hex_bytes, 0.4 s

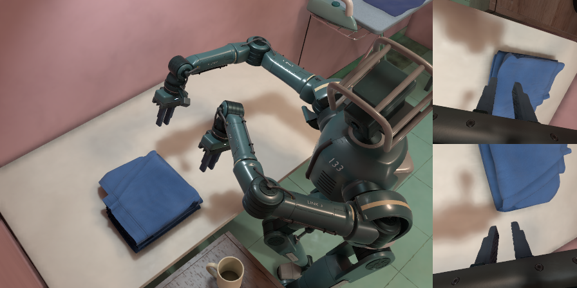R -148 1090 1012, -30 91 -28, -67 -41 -62, 22. L 6 1092 825, -31 91 -27, -69 -41 -60, 26. Base. Camera 2107, 2 77 64, 100 -3 0

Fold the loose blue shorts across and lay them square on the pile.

80387A7149A57F57FDCC27FD87A71799A81280CC30800800800
